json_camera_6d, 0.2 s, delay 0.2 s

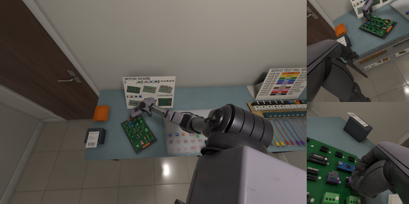R -151 144 936, -15 59 79, -96 12 -27, 1, tips 15 39 123, 22 60 126, 5 49 123, -12 43 55, -28 40 51. L -290 488 373, 18 63 75, 14 74 -66, 96, tips 15 12 123, 26 -105 124, 5 -106 125, -16 -106 122, -40 -102 103. Base. Head -64 60. Camera 936, 0 -50 -87
{"right": {"position": [-0.151, 0.144, 0.936], "rotation": [0.256, 0.797, -0.547, -0.955, 0.122, -0.269], "gripper": 0.001, "thumb": [0.015, 0.039, 0.123], "index": [0.022, 0.060, 0.126], "middle": [0.005, 0.049, 0.123], "ring": [-0.012, 0.043, 0.055], "little": [-0.028, 0.040, 0.051]}, "left": {"position": [-0.290, 0.488, 0.373], "rotation": [0.975, -0.218, -0.043, 0.137, 0.743, -0.656], "gripper": 0.096, "thumb": [0.015, 0.012, 0.123], "index": [0.026, -0.105, 0.124], "middle": [0.005, -0.106, 0.125], "ring": [-0.016, -0.106, 0.122], "little": [-0.040, -0.102, 0.103]}, "base": [0.000, 0.000, 0.000], "head": [-1.118, 1.049]}

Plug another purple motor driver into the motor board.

{"right": {"position": [-0.151, 0.151, 0.948], "rotation": [0.255, 0.797, -0.547, -0.956, 0.122, -0.269], "gripper": 0.000, "thumb": [0.019, 0.058, 0.115], "index": [0.020, 0.039, 0.117], "middle": [0.005, 0.049, 0.123], "ring": [-0.012, 0.043, 0.055], "little": [-0.028, 0.040, 0.051]}, "left": {"position": [-0.290, 0.487, 0.373], "rotation": [0.975, -0.218, -0.043, 0.137, 0.743, -0.655], "gripper": 0.096, "thumb": [0.015, 0.012, 0.123], "index": [0.026, -0.105, 0.124], "middle": [0.005, -0.106, 0.125], "ring": [-0.016, -0.106, 0.122], "little": [-0.040, -0.102, 0.103]}, "base": [0.000, 0.000, 0.000], "head": [-1.117, 1.049]}
